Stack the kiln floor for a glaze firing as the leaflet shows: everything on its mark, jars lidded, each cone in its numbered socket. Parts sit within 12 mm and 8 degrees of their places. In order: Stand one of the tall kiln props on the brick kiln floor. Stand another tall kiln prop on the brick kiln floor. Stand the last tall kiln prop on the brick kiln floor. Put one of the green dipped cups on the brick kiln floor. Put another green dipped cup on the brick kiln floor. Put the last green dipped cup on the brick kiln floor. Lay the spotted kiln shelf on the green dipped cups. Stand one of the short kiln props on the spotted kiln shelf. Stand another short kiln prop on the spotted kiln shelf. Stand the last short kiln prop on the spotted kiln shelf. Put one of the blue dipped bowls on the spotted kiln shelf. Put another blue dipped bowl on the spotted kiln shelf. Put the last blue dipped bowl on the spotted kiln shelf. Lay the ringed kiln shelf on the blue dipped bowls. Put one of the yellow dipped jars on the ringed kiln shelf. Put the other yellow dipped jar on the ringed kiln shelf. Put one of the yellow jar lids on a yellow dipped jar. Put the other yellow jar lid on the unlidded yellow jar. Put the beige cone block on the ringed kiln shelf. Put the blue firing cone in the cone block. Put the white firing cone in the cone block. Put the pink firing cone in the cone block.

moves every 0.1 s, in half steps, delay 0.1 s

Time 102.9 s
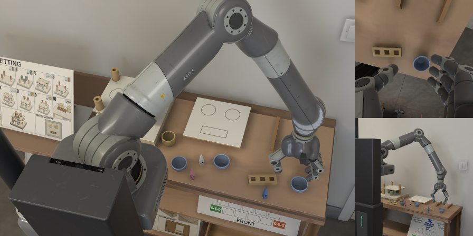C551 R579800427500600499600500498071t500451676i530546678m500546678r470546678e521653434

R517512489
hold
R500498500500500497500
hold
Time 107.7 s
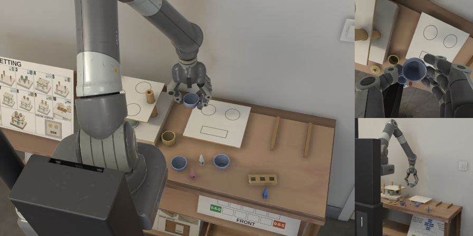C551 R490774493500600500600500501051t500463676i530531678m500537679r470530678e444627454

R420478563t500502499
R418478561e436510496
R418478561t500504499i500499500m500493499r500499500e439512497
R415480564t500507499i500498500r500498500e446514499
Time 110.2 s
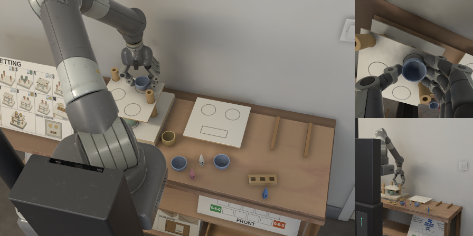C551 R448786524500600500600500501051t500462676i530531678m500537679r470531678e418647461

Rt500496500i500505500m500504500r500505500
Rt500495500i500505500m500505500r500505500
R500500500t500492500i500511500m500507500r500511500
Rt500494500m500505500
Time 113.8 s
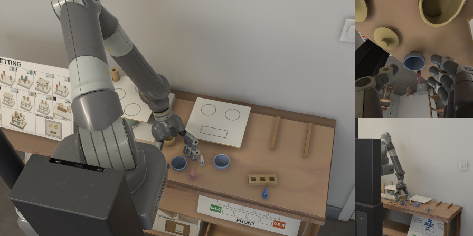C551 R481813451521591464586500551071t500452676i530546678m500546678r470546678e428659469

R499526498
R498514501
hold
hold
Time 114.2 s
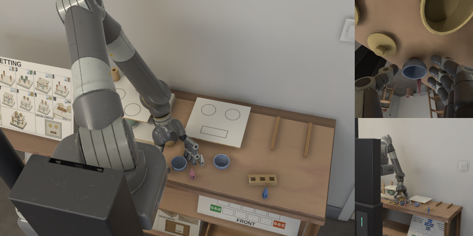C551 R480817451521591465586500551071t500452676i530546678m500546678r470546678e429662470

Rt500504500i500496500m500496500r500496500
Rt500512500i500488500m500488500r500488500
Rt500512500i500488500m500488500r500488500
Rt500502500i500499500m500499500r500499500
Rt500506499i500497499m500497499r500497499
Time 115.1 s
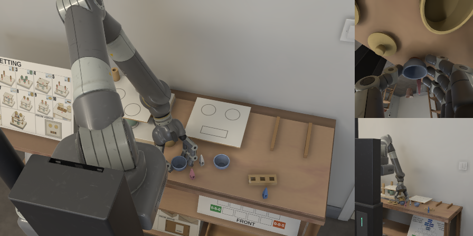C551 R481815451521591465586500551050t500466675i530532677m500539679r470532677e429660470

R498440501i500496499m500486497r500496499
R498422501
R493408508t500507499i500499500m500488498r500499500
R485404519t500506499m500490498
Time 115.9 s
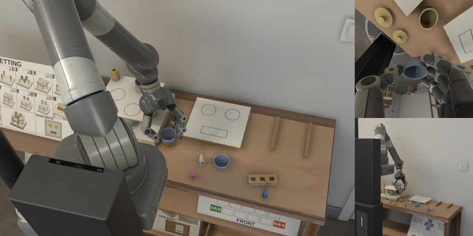C551 R470782463520592465587500549050t500465676i530530677m500538679r470530678e416635452

R434468582498504501500i500502500m500493499
R431474581500504500500t500501499i500502500r500502500
R430474582499506498500t500503499m500492498r500501500
R430474582t500506499i500499500m500491498r500499500
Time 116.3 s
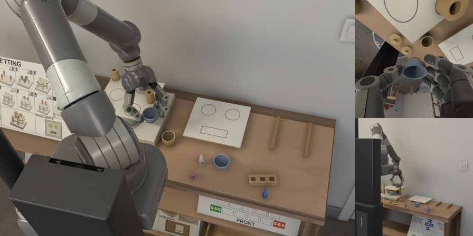C551 R455775481519591464589500545051t500463676i530532678m500537679r470532678e409637450

R433474583501504502500t500510498i500497499m500490498r500497499
R434476582501504502500t500512497i500496499m500490498r500496499
R431476581498504501500e485534514
R430480582498506501500t500509498m500490498r500499500
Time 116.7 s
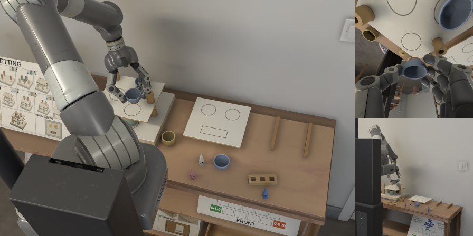C551 R439769499518591463590500543050t500465675i530529677m500538679r470529677e405643452

R430492582t500507499i500500501m500490498
R436506578501504502500t500505500i500501501r500501501
R451530561501504502500t500504500i500502501m500491499
R466548541t500503499r500502500
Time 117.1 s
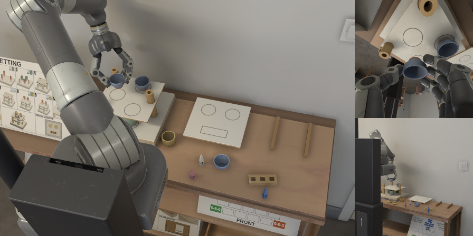C551 R425771515517591462592500540050t500465676i530529678m500538679r470529677e405655458

R483550521t500502499i500502500m500492499r500502500
R498540507i500502500m500493499
R503522500t500502500i500502500
Rt500505499i500501500m500492498
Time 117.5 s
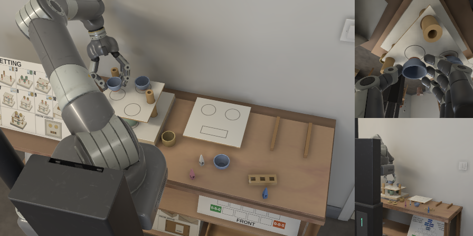C551 R423779518516591462592500539051t500463676i530531678m500537679r470531677e405663461

Rt500508499i500498500m500491498r500498500
Rt500509498m500490498
R502502499t500509498
R502512499502500499500t500508499m500491499
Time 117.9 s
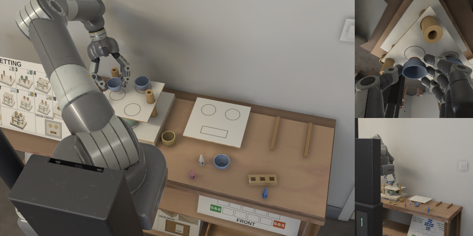C551 R423779518516591462592500539050t500464676i530530678m500537679r470529677e405662461

R500524497503500498500t500505499m500492499r500501500
R500526497t500504499i500501500
R502522499t500502499i500502500m500493498r500502500
R501516502t500502500
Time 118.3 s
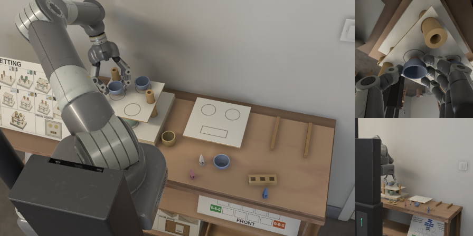C551 R423785518517592463592499540051t500464676i530530678m500538679r470530677e404665462

R500512500t500501500m500495499
Rt500501500i500499500m500499500
Rt500501500i500499500m500502501
Rt500499500i500501500m500503501r500501500
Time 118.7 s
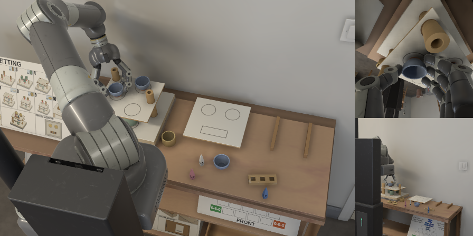C551 R423786518517592464592499539052t500463676i530530678m500538679r470531677e404666462

Rt500497500i500503500m500504500r500503500
Rt500496500i500505500m500505500r500505500
Rt500491499i500513500m500508499r500512500
Rm500504499
Rm500501499
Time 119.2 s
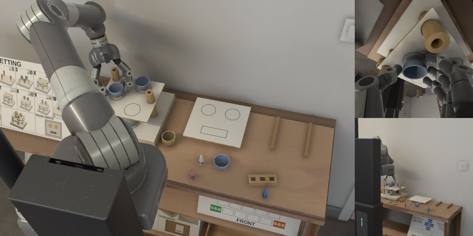C551 R423786518517592464592499539064t500457676i530538678m500545679r470539677e404666462

Rt500497500
R500498500t500497501i500503501m500501500r500504501
R500482500
R500462500t500498500i500502500
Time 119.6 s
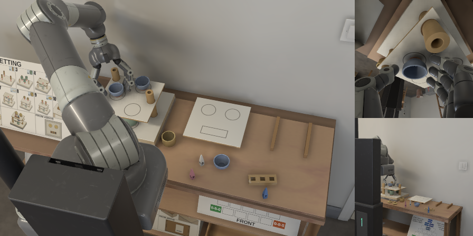C551 R423786518517592464592499539070t500453676i530545678m500546678r470545678e404665462

R502440499r500501500
R505426496500502500500
R525426483500508500500e503442478
R550438466501514502500e510438477
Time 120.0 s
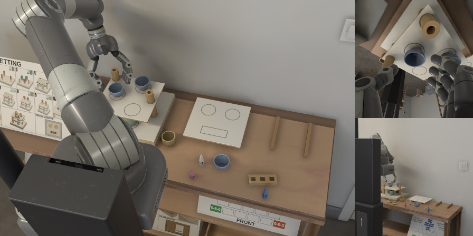C551 R424772517516592464592499538072t500451676i530546678m500546678r470546678e404654458

R570466453501522502500
R583494443501526502500
R586514441503526500500
R584522442502526499500
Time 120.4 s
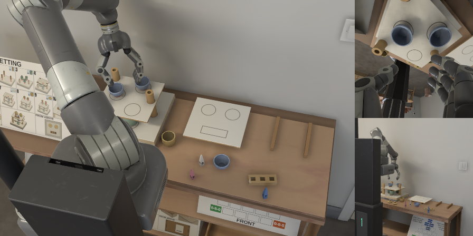C551 R440767506509593464598499522072t500451676i530546678m500546678r470546678e410643455

R583526443502526499500
R583528443503526500500
R584528442503526500500
R584528442503524500500e538500516
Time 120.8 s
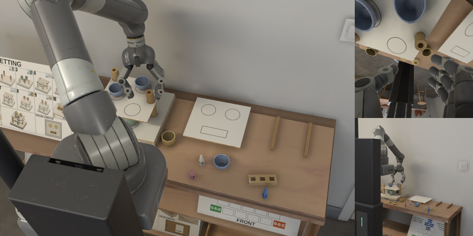C551 R458773494501594465600499502072t500451676i530546678m500546678r470546678e418641458

R581528442503524500500
R581530442504526499500
R584528442504526499500
R584528442503526498500
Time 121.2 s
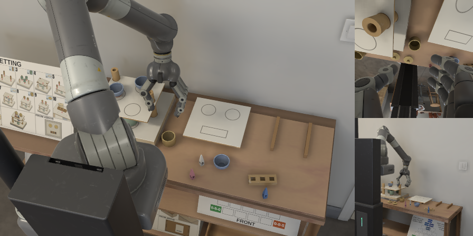C551 R476779481494594467598500482072t500451676i530546678m500546678r470546678e429642462

R583528443503526498500
R581528442503526498500
R581530442504524499500
R581530442504524499500e575524515
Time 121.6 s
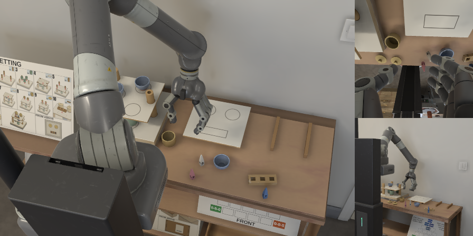C551 R495786468489595471593500463072t500451676i530546678m500546678r470546678e445645466

R581534442503526498500
R577538445503524498500
R567540453502520499500
R555542463502518499500
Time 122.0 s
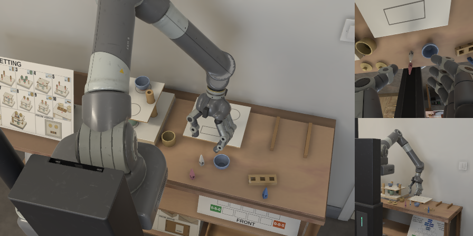C551 R512794456484596476584500446072t500451676i530546678m500546678r470546678e462652469

R536542475502512499500
R519536485500506497500
R508520494
R502506499502500499500
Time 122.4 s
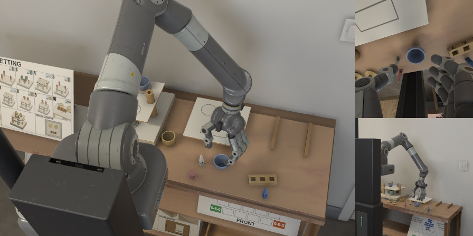C551 R519802451483596477580500440072t500451676i530546678m500546678r470546678e470659470

hold
hold
R500520500
R499542498
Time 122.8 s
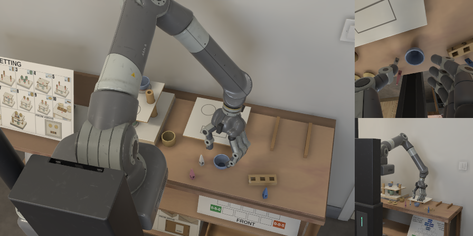C551 R519803451483596478580500440072t500451676i530546678m500546678r470546678e471660470

R500550497
R500548500
R499538498
R500526500
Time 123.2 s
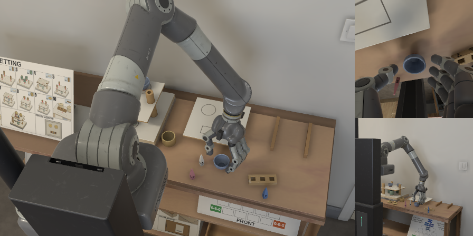C551 R519814451483596478580500440072t500451676i530546678m500546678r470546678e474668471

R501512502
R500504500
hold
Rt500504500i500496500m500496500r500496500
Rt500512500i500488500m500488500r500488500
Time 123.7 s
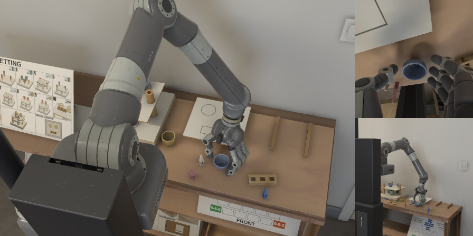C551 R519816451483596478580500440072t500451676i530546678m500546678r470546678e474669472

Ri500488500m500488500r500488500
Rt500501500i500499500m500499500r500499500
Rt500505499i500498499m500498499r500498499
Rt500508498i500497499m500496499r500497499
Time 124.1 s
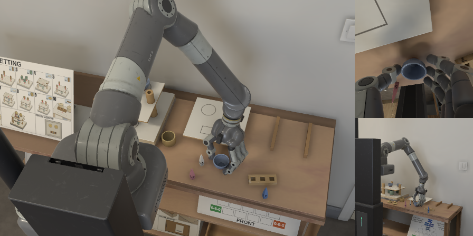C551 R519816451483596478580500440056t500459676i530538678m500538678r470538678e474669471

R500496500t500513498i500493499m500492499r500492499
R500482500t500511498r500494499
R500464500t500510498i500495499m500490498r500495499
R492442503i500496500m500487498r500496500
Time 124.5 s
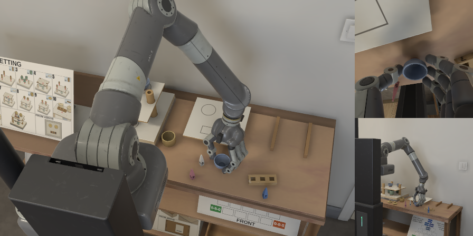C551 R519814451483596478580500440051t500465675i530532677m500539679r470532677e473666471

R483428511r500497500
R460426524t500509498i500498500e441444493
R439432535i500498500m500486498
R422446546t500509499i500499500m500487498
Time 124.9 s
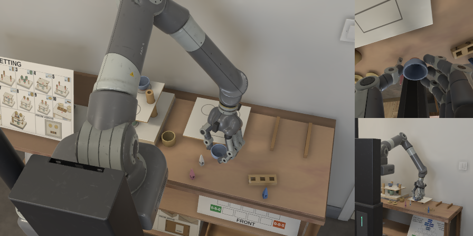C551 R513798455483596479580500440051t500465675i530529677m500539679r470529677e461652469

R415458551t500508499m500488498
R412466553t500507499i500501500m500489498
R409472553t500505499m500490498r500501500
R409474553t500504500i500502501m500491499r500502501
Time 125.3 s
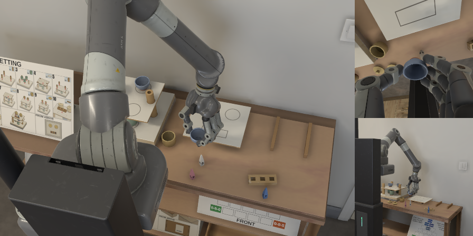C551 R494789466484596478580500440051t500465676i530528677m500539679r470528677e443645466

R409476553t500503500i500502501
R411476554m500492499
R411476554t500503499i500502500r500501500e431492480
R409474556t500503499r500502500
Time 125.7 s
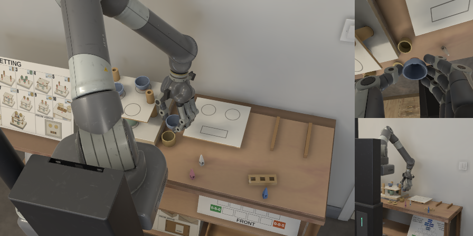C551 R474784477484596478580500440051t500464676i530530678m500538679r470530678e427641461

R408474554t500502499i500502500m500493499
R411478552t500503499i500501500m500492498r500501500
R414482552t500506499i500499500m500491498r500499500
R422488546t500510498i500497499m500490498r500497499
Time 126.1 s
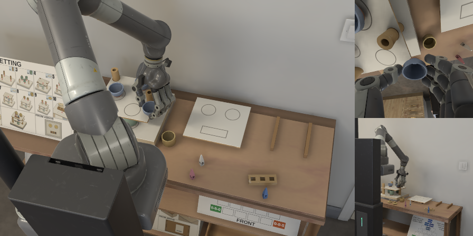C551 R454778489484596478580500440052t500462676i530532678m500537679r470532678e416640456

R434494539t500512497i500496499m500490498r500496499
R454504528
R471512518t500509498i500499500m500490498r500499500
R486510508t500507498m500490498
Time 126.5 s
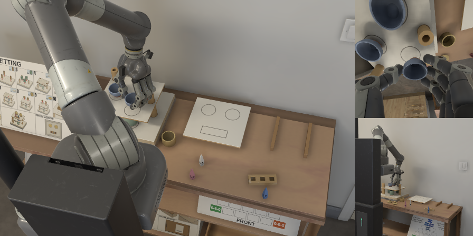C551 R441778497484596478580500440050t500465675i530528677m500539679r470528677e410643455

Rt500505499i500501500m500491498r500501500
Ri500502501m500491499
Rt500504500r500502501
R500502500
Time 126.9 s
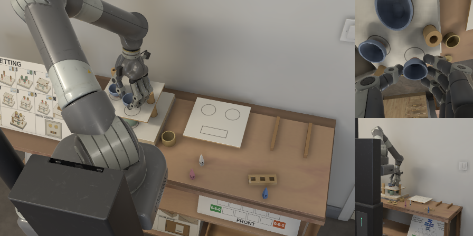C551 R439779497483596478580500440051t500464676i530530677m500539679r470529677e410643455

R498514501500500497500m500490498
R497524502499500496500m500492499
R498526501499500496500t500504499i500501500
R500522500t500503499m500493499r500501500
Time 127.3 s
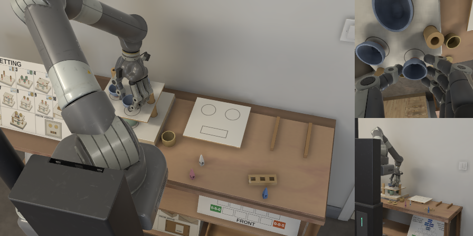C551 R439783498485596478580498440051t500463676i530530678m500538679r470530678e409647456

R500516500
R500510500t500502499m500495499
R500506500t500501500m500498500
Rt500499500m500501500
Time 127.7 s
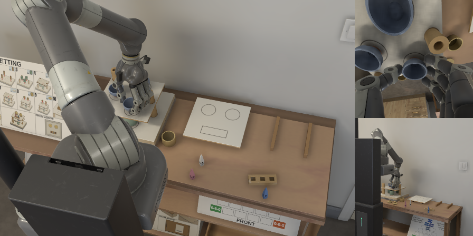C551 R439786498486596478580498440052t500463676i530531678m500538679r470531678e409648457

Rt500498500i500502500m500502500r500502500
Rt500497500i500504500m500504500r500503500
Rt500496500i500505500m500505500r500505500
Rt500492500i500512500m500508500r500512500
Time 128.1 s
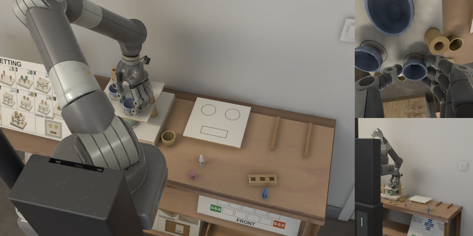C551 R439786498486596478580498440058t500460676i530534678m500542679r470534678e409648457

Ri500510500m500504499
Rm500501499
hold
R500496500
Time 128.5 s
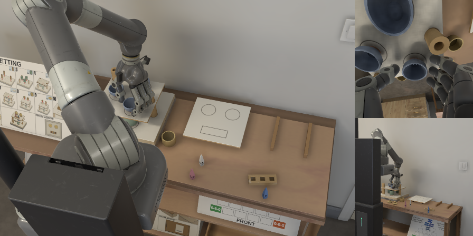C551 R439786498486596478580498440068t500454676i530544678m500545678r470544678e409648457

R500480500
R502460499500498500500t500496500i500504500m500503500r500504500
R510442500500492500500t500487500i500513500m500512500r500512500
R523436500502486499500t500480500i500521500m500520500r500520500e506460478
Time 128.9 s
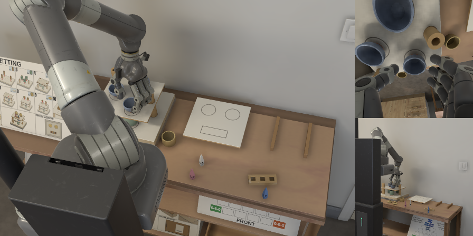C551 R440778498487597478581498442074t500450676i530548678m500548678r470548678e409643454

R537452499503476498500t500475500i500524500m500524500r500524500e511470484
R547476499503466498500t500474500i500525500m500525500r500525500e518480496
R551492501504464499500t500470499i500527500m500527500r500527500e524490504
R553502499504464499500t500474497i500528495m500528495r500528495
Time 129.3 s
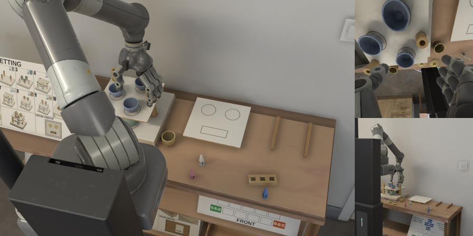C551 R450771498493597479592499462136t500420677i530580679m500580679r470579679e413637453

R553508497503464498500t500473490i500528489m500528489r500528489
R553508499504464499500t500475484i500523487m500523487r500523487
R551512501504462499500t500474481i500522485m500522485r500522485
R554516498506462498500t500481486r500515490
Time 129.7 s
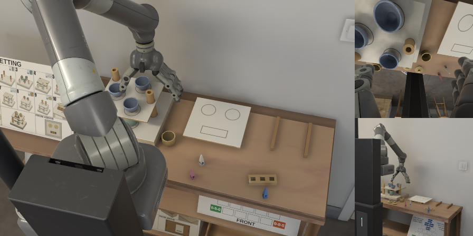C551 R461773498499598480599499490152t500392665i530610666m500610666r470610666e419637455

R553518497507464499500t500489491
R552516498506466501500
R553516499506464501500i500502499
R553518499506464501500
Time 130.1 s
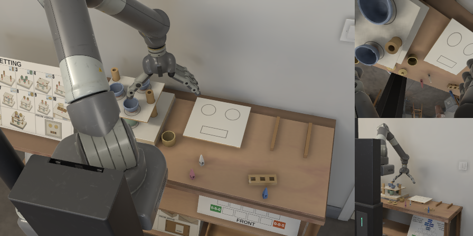C551 R473777498503599485598499518152t500381656i530617661m500616661r470619660e428636457

R552518498506464501500
R553518497506464501500
R554518498506464501500
R554516498504466502500
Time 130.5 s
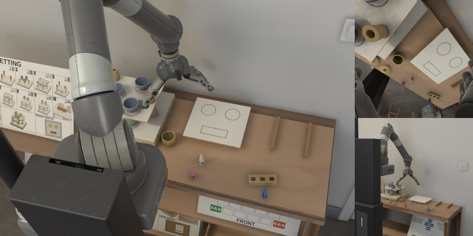C551 R485782497506599490589499546152t500381656i530619660m500616661r470619660e439636459

R553516499505466504500
R553518499505464504500
R554520498505464504500
R554522498505464504500
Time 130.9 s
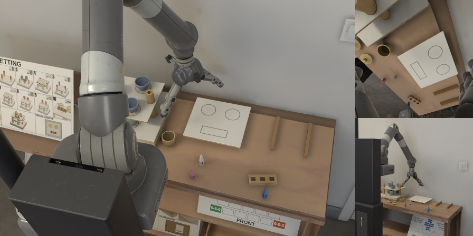C551 R497786497505600495573500569152t500381656i530619660m500616661r470619660e453636460

R554524498504464505500
R553528497504466505500
R554532498504466505500
R553538499504466505500
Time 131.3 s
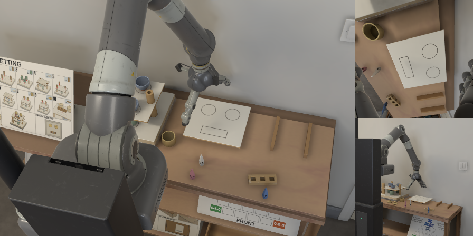C551 R509792497503600498551500586152t500381656i530619660m500616661r470619660e470640461

R549548498502468503500
R542552498502472503500
R527550499502482503500
R514544499503492500500
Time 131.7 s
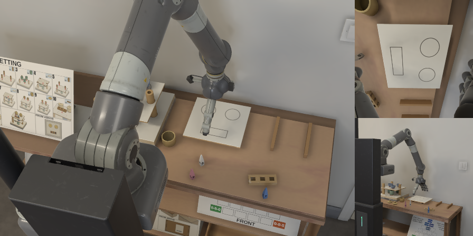C551 R518803497500600499532501595152t500381656i530619660m500616661r470619660e483649461

R506526501502496499500
R500508500
hold
hold
